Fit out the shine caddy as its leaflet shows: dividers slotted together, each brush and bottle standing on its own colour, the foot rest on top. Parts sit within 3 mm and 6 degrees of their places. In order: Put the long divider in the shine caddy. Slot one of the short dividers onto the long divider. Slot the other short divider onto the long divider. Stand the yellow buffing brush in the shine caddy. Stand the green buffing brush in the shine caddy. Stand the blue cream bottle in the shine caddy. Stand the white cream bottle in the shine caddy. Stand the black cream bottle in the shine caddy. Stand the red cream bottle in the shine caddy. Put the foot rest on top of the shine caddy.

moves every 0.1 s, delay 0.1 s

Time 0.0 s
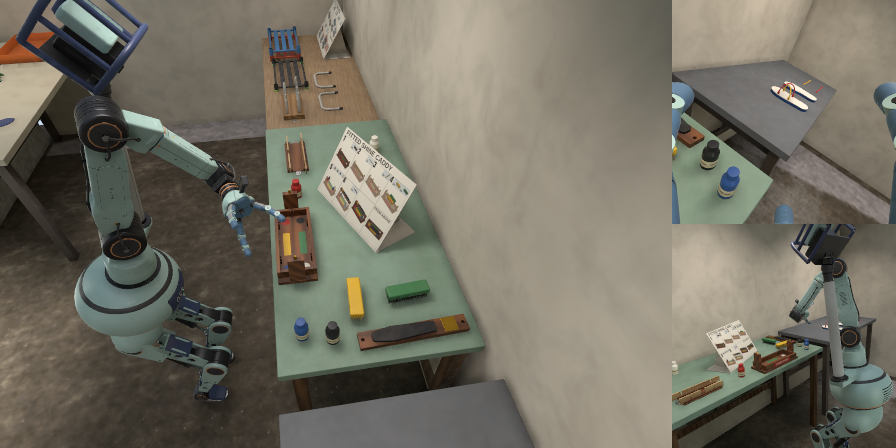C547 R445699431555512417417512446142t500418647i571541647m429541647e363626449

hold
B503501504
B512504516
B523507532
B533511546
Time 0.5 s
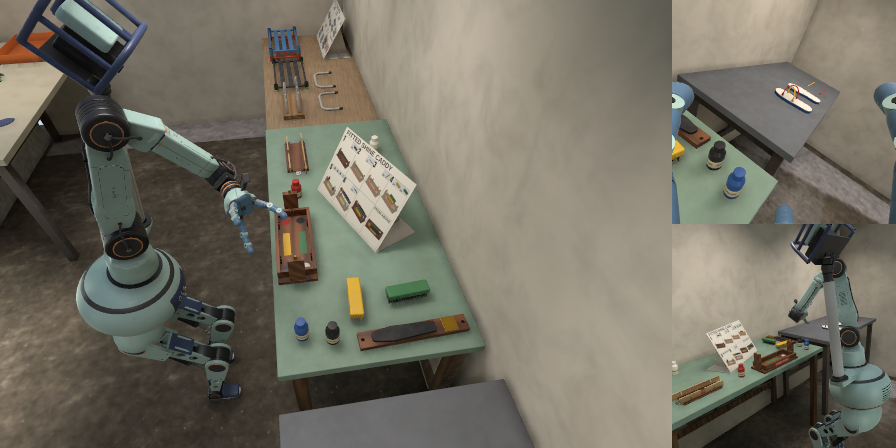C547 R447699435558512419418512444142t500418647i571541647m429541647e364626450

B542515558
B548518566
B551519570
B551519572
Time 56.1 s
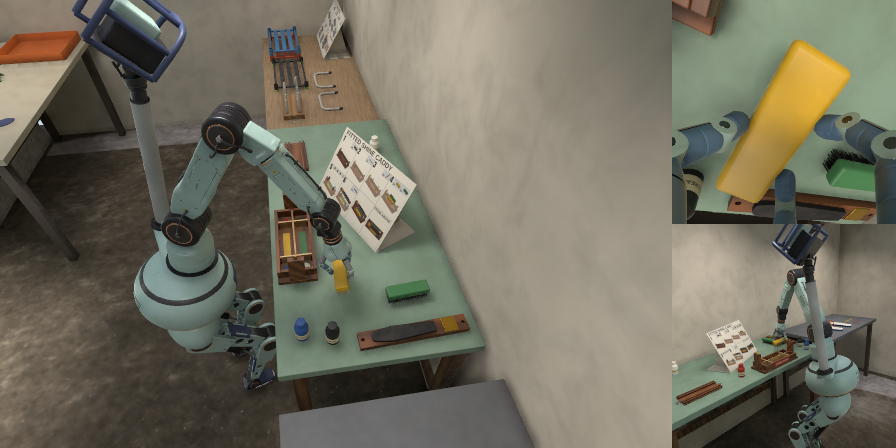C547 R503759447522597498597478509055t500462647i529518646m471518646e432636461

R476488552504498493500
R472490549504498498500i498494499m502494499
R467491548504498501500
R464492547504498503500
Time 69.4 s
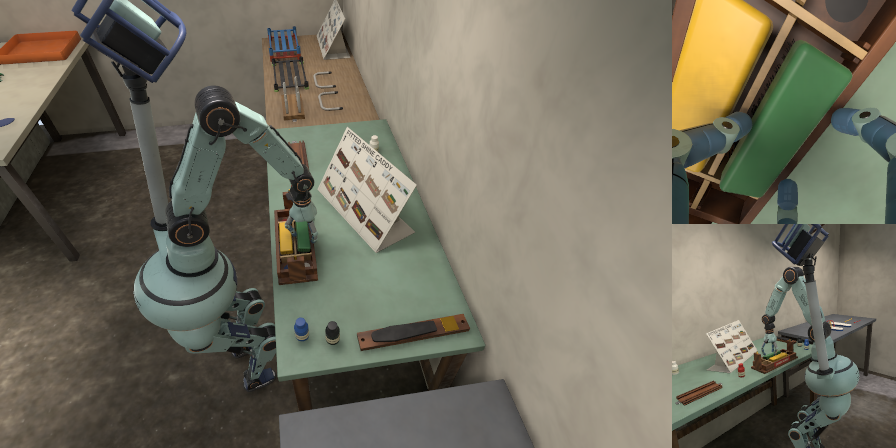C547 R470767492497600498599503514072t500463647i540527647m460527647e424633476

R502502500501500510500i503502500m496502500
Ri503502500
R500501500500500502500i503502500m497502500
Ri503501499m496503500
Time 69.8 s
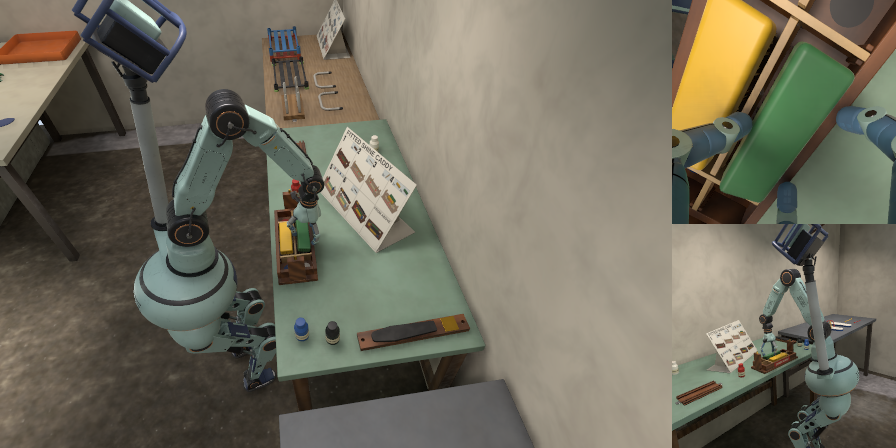C547 R470768492485599498598515514077t500464647i544529646m458528647e429636477

Ri503501499m496504500
Ri497494500m495500500
Ri497495500
hold
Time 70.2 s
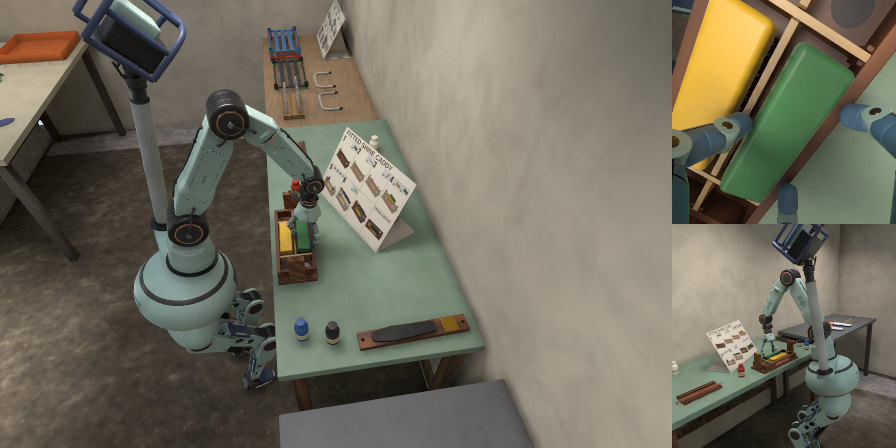C547 R470768492485599498598515514079t500464647i545527646m456529646e429636477

Ri496497500m496500500
Rm496500500
hold
Ri497498501m496500500
hold
Ri497498500
Ri496497500
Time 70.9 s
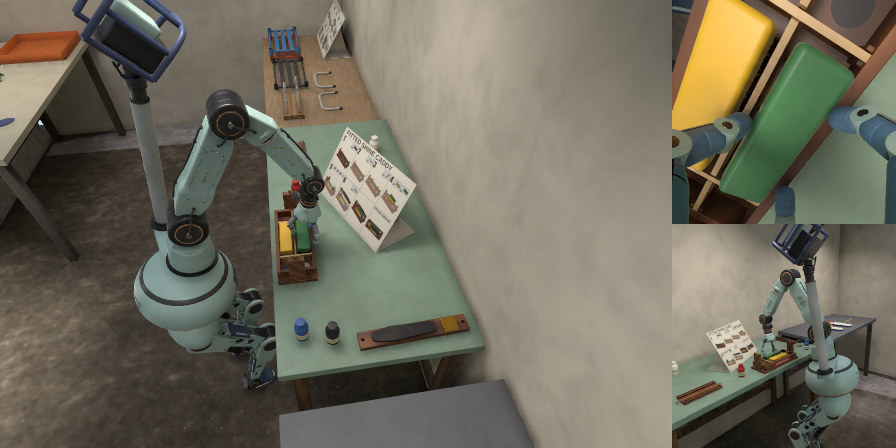C547 R470768492485599498598515514076t500464647i540523647m452529646e429636477

hold
Ri498498500
Ri499499500m499499500
hold
R500499500499500500500
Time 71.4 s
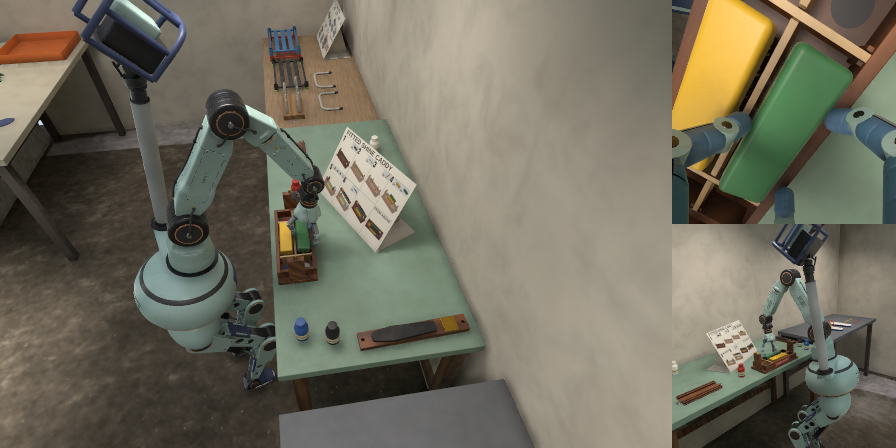C547 R470768492485599498598515514075t500463647i538522647m451529646e429636477

R500498501498500500500
R501498501498500500500
Ri498499500
R500500500i498498500
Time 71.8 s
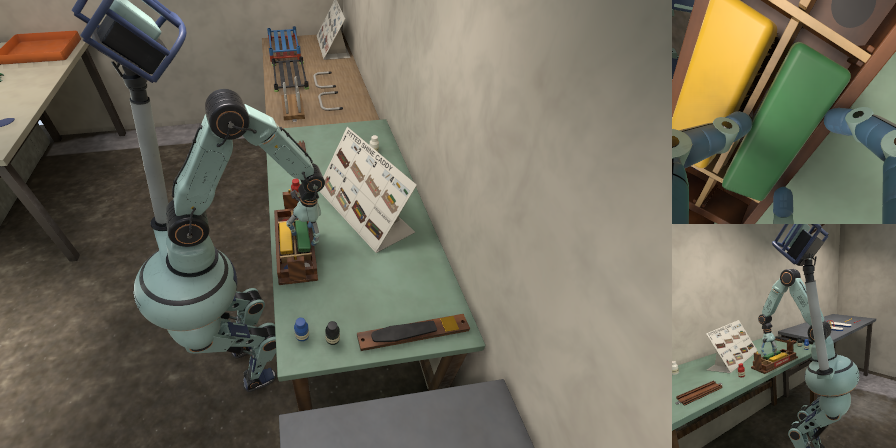C547 R470767492485599496598515514075t500463647i537522647m451528646e429636477

hold
Ri497498500m505498500
Ri496497500
Rm505498500
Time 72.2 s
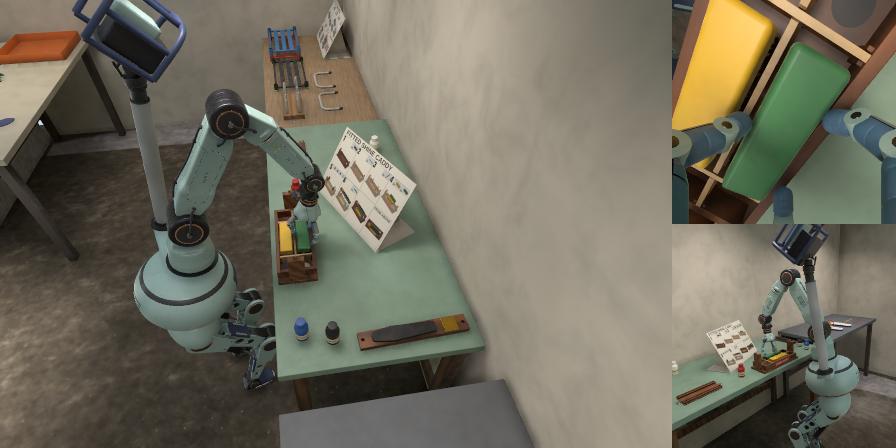C547 R470767492485599496598515514072t500463647i536521647m453527646e429636477

Ri496496499m505498500
Ri496495499m504498500
Rm504498500
Ri497495499m503498500
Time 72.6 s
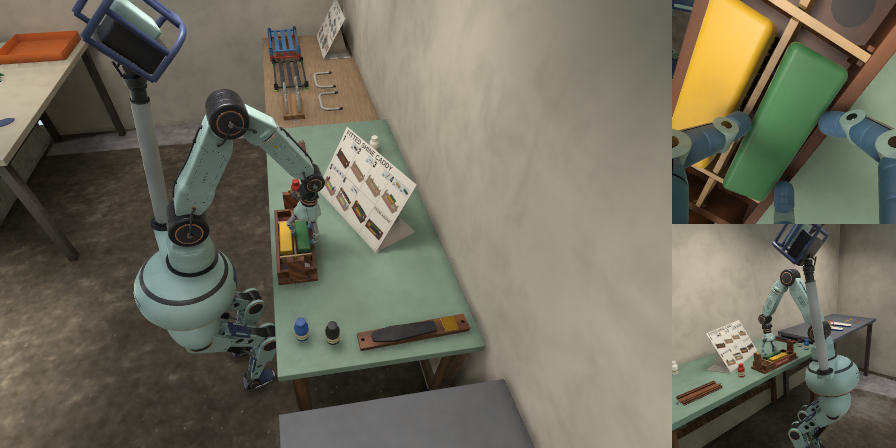C547 R470767492485599496598515514067t500463647i533519646m458525646e429636477

hold
hold
hold
Ri497500501m503498501
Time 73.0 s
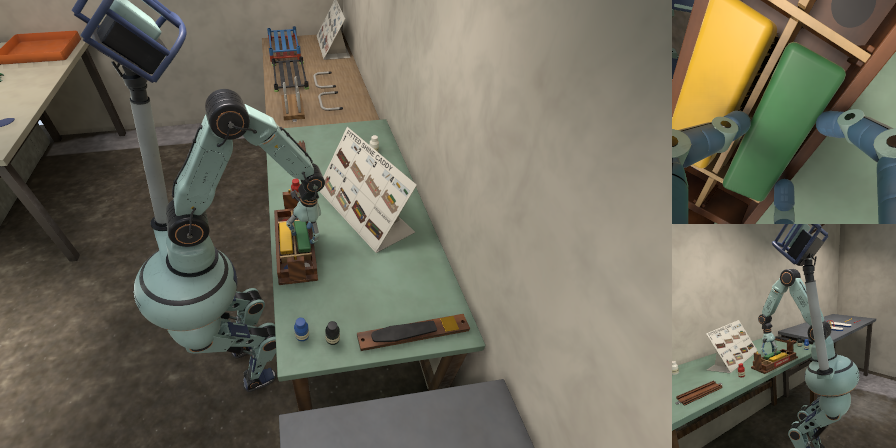C547 R470767492485599496598515514065t500462647i532518646m460523646e429636477

hold
hold
Ri498499500m504497500
Ri499498499
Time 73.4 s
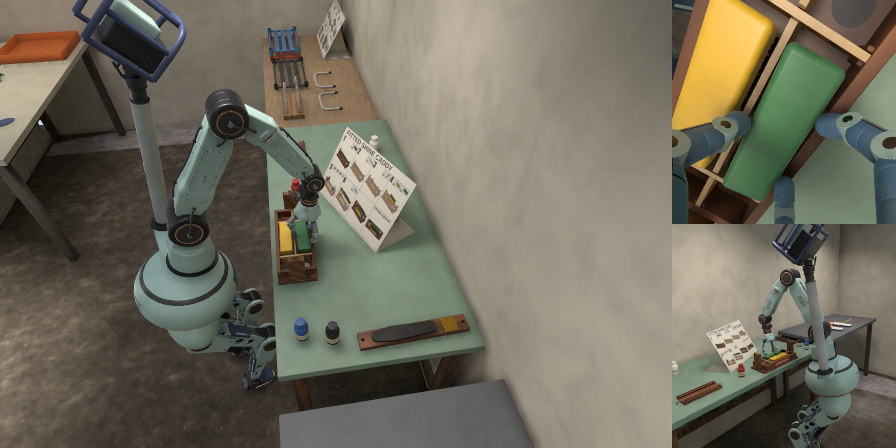C547 R470767492485599496598515514062t500462647i530519647m462523647e429636477

Ri500498499
Ri501499499
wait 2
Rt500495500i505503501m499500500
Rt500495499i505503500
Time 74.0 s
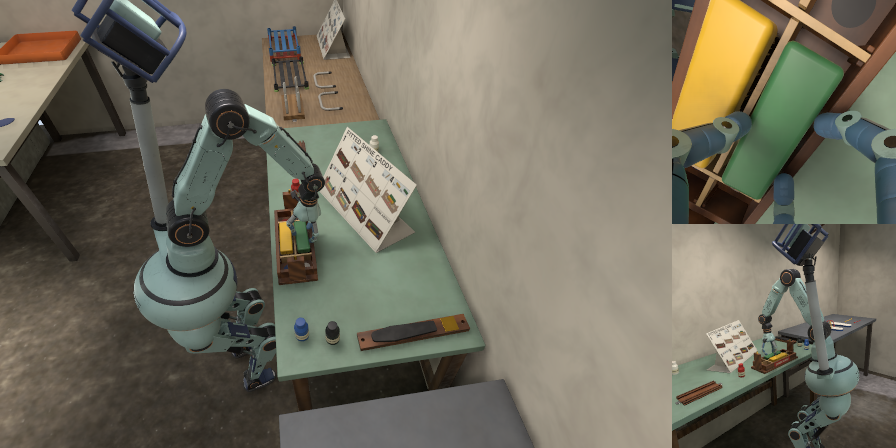C547 R470767492485599496598515514059t500463647i530517646m465520647e429636477

Rt500494499
R500498500t500499500
R500487500
R501475500500500499500
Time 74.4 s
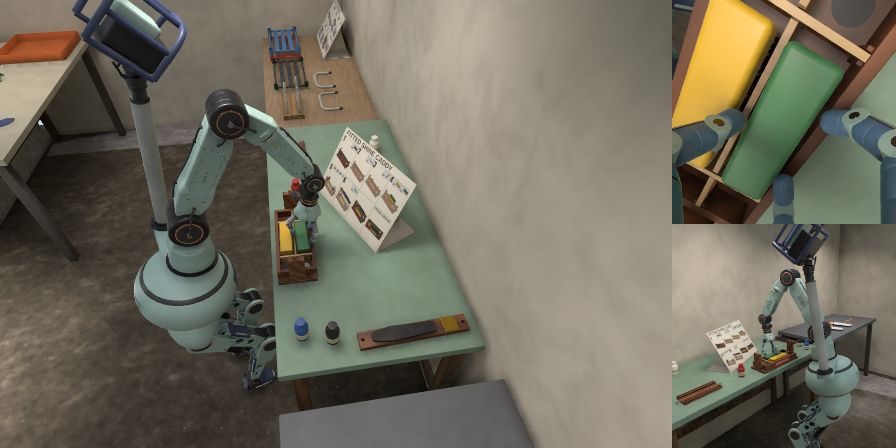C547 R470767492485599496598515514067t500457646i535520646m464520647e428636477

R504469501502500495500t500501500
R509469504503500491500
R517474507505500486500
R523481509507500482500
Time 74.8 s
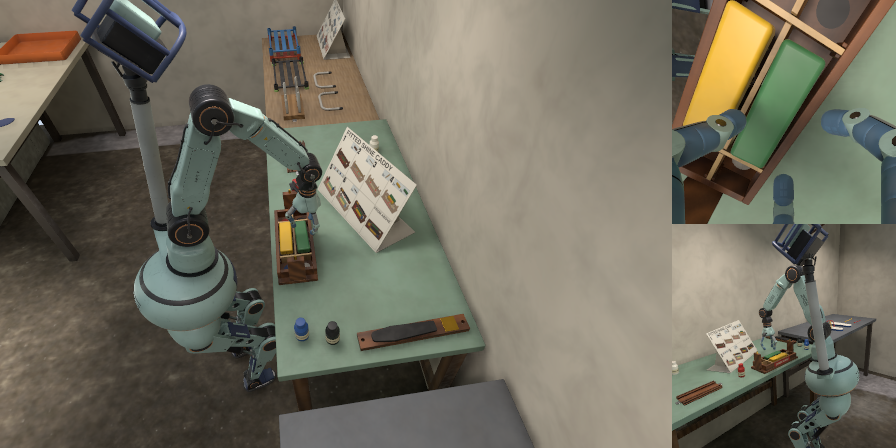C547 R472755493492600498599508514066t500459647i535520646m464520647e419630473

R524486509507500480500
R524487509507500479500
R522488509507500481500
R518490507506500484500
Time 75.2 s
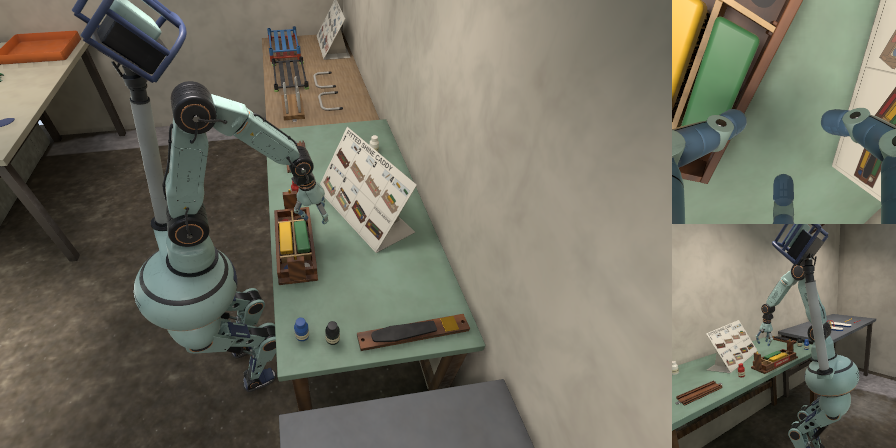C547 R483748498520598509597479513066t500459647i535520646m464520647e410627470

R510495504503500491500
hold
R500500500500500499500
hold
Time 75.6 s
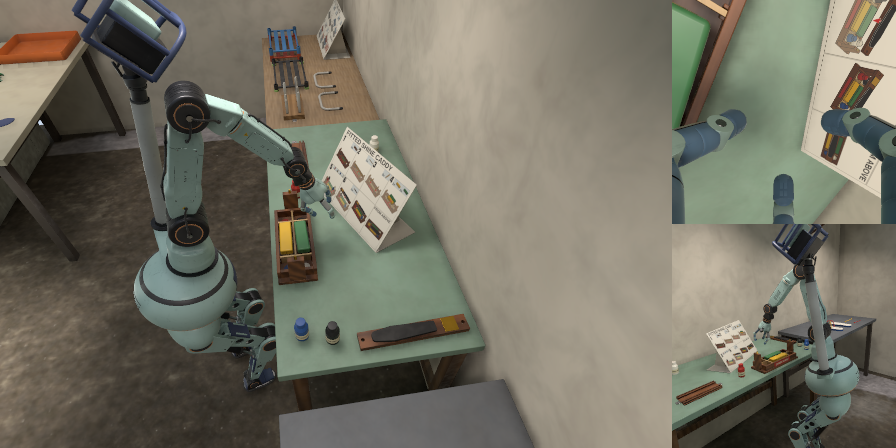C547 R489745500534593514593464512066t500459647i535520646m464520647e407626469

hold
hold
B500502499
B501505497
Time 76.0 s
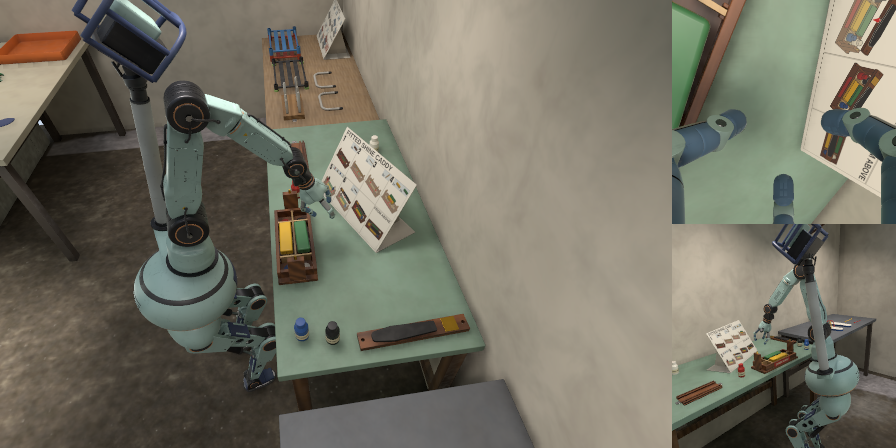C547 R488745500535593514592464512066t500459647i535520646m464520647e407626469

B502509495
B503513493
B503516491
B504519489
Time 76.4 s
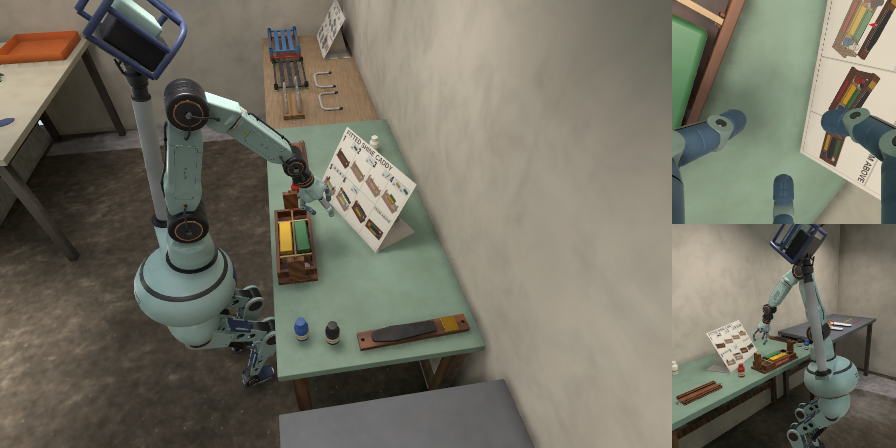C547 R488745502535593513593464510066t500459647i535520646m464520647e406626472

B505522488
B506525486
B506528485
B506531483
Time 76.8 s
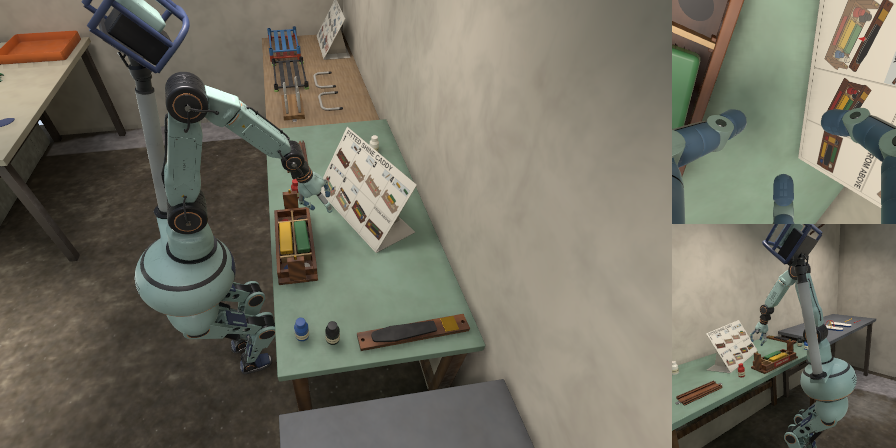C547 R486745508535593512593464507066t500459647i535520646m464520647e404626481

B507533482
B508535480
B508536480
B508537479
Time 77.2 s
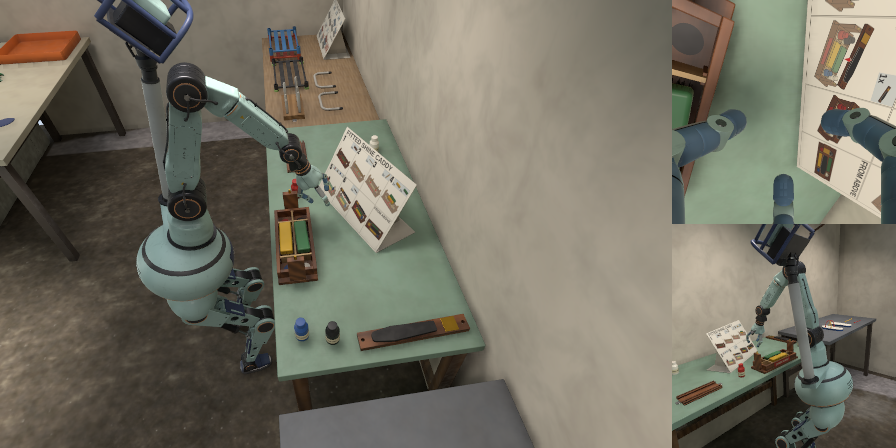C547 R485745517536593510593464501066t500459647i535520646m464520647e401626494

B508538479
B508538479
B509538478
B509539478
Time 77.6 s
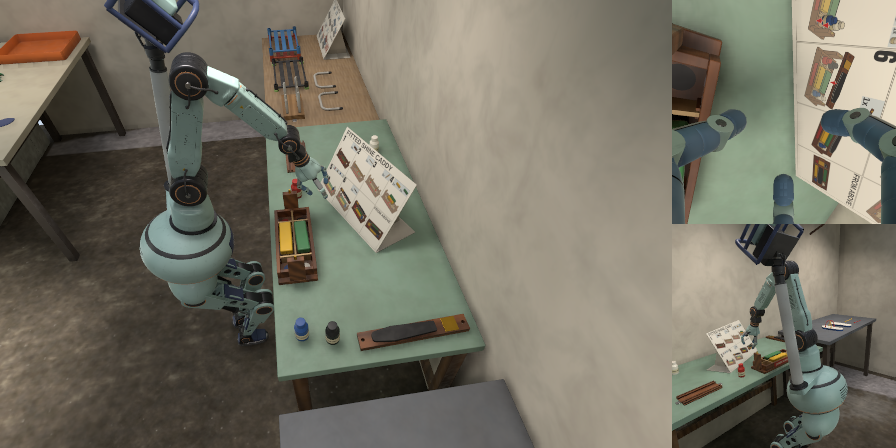C547 R483745528537593508593464495066t500459647i535520646m464520647e398626510

B508538479
B508538479
B508536479
B508535480
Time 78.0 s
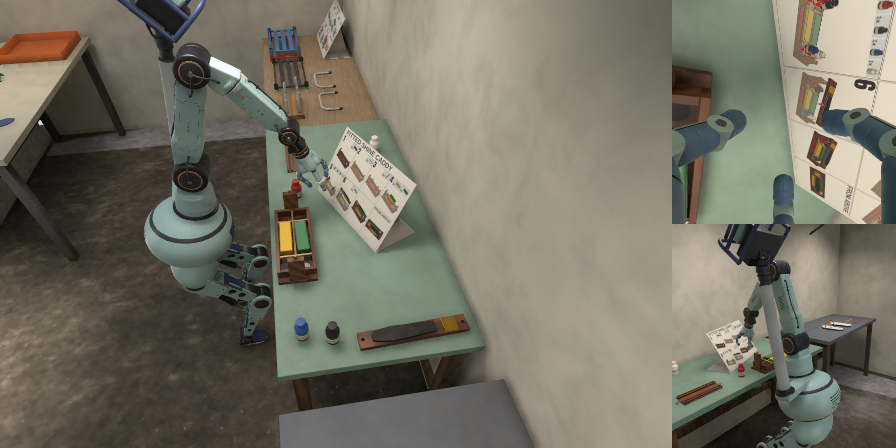C547 R482745538537593505593464489066t500459647i535520646m464520647e396626526

R501500500 B508533481
B507532483
B506529484
B505526485
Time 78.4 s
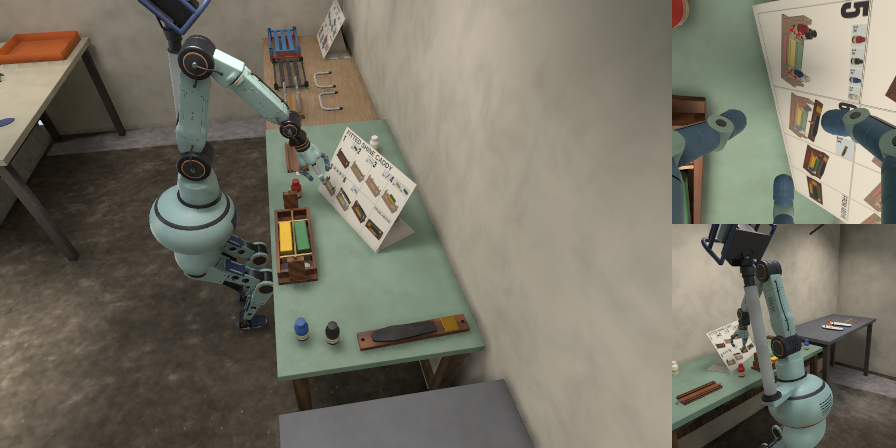C547 R483745547537593503592464484066t500459647i535520646m464520647e396626540

B505523487
B504520489
B504517490
B503514492
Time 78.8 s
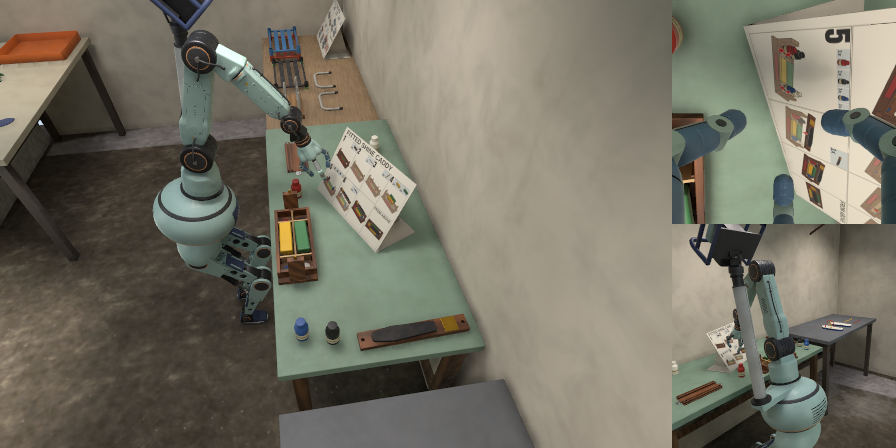C547 R483745553537593502591464481066t500459647i535520646m464520647e396626550

B502510495
B501507497
hold
hold
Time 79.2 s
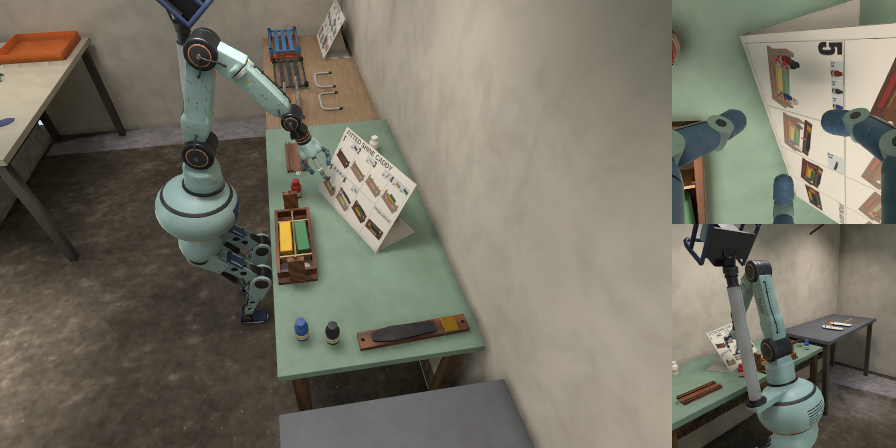C547 R483745555537593501591464479066t500459647i535520646m464520647e396626554

hold
hold
hold
R496497485499503499500t500504500i497499501m504498500
